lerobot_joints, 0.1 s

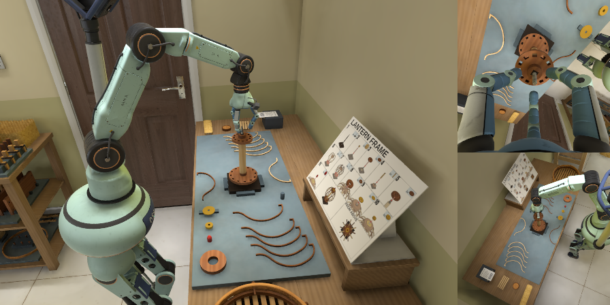R joints -24 21 90 -3 64 -157, 468 203 306, 0 -1 -100, -100 -3 0, 47, tips 0 -31 147, 28 16 147, -28 16 146. Torso joints 307. Base. Camera 377 -892 851, 2 86 -52, 100 -6 -5
{"j1.pos": -23.9, "j2.pos": 20.8, "j3.pos": 90.3, "j4.pos": -2.7, "j5.pos": 64.3, "j6.pos": -156.9, "grip.pos": 33, "thumb_x.pos": 0.0, "thumb_y.pos": -31.3, "thumb_z.pos": 146.7, "index_x.pos": 27.6, "index_y.pos": 15.7, "index_z.pos": 146.8, "middle_x.pos": -27.6, "middle_y.pos": 15.9, "middle_z.pos": 146.1, "t1.pos": 307.1, "forward.pos": 0.0, "left.pos": 0.0, "turn_left.pos": 0.0}

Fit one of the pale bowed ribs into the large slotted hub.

{"j1.pos": -23.9, "j2.pos": 19.9, "j3.pos": 88.0, "j4.pos": -2.6, "j5.pos": 67.6, "j6.pos": -157.0, "grip.pos": 33, "thumb_x.pos": 0.0, "thumb_y.pos": -30.8, "thumb_z.pos": 146.6, "index_x.pos": 27.6, "index_y.pos": 15.5, "index_z.pos": 146.9, "middle_x.pos": -26.9, "middle_y.pos": 15.5, "middle_z.pos": 146.2, "t1.pos": 307.1, "forward.pos": -0.2, "left.pos": -0.1, "turn_left.pos": 0.0}
